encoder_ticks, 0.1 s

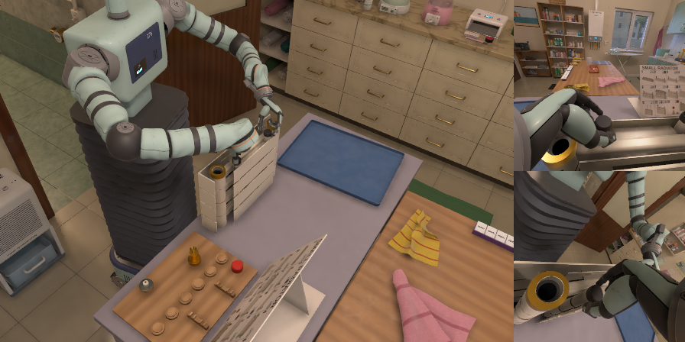R joints 70 55 -71 85 147 -86 -53, 453 -155 1098, 0 0 -100, -39 92 0, 22, tips 13 16 105, 12 63 106, 5 37 62. L joints 43 40 -48 107 54 -53 98, 494 14 1099, 0 -74 -67, -100 0 0, 21, tips 13 -15 104, 13 -63 105, 5 -36 62. Torso joints 406. Base. Camera 821 -1034 1968, -23 68 -69, 93 36 4
2849,2672,1244,3013,3723,1074,1447,22,13,16,105,12,63,106,5,37,62,2538,2505,1502,3261,2657,1450,3166,21,13,-15,104,13,-63,105,5,-36,62,406,0,0,2048

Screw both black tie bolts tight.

2882,2591,1234,2907,3824,851,1331,18,13,20,105,12,58,106,5,37,62,2537,2505,1502,3263,2656,1450,3167,21,13,-15,104,13,-62,105,5,-36,62,406,0,0,2048
